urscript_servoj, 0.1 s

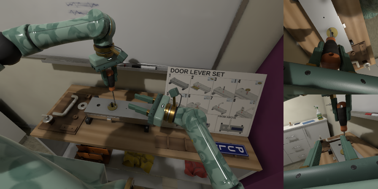R joints 15 43 -10 123 133 -57 -49, 436 -129 223, 25 97 -1, 97 -25 3, 44. L joints 109 7 -85 78 138 -120 -18, 517 -11 248, -1 0 -100, -76 65 1, 33. Torso joints 254. Base. Camera 105 -202 584, 72 10 -69, 15 -99 1
servoj([0.2621, 0.7541, -0.1709, 2.1391, 2.3185, -0.9973, -0.8539]) # right
rq_move(154) # right
servoj([1.9009, 0.1213, -1.4823, 1.3559, 2.4095, -2.1030, -0.3115]) # left
rq_move(179) # left
set_torso([0.254])
set_base([0.000, 0.000, 0.0000])

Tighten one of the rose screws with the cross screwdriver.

servoj([1.9848, 0.1305, -1.5974, 1.3631, 2.4381, -1.9691, 0.1160]) # left
rq_move(255) # left
set_base([0.000, 0.000, -0.0001])
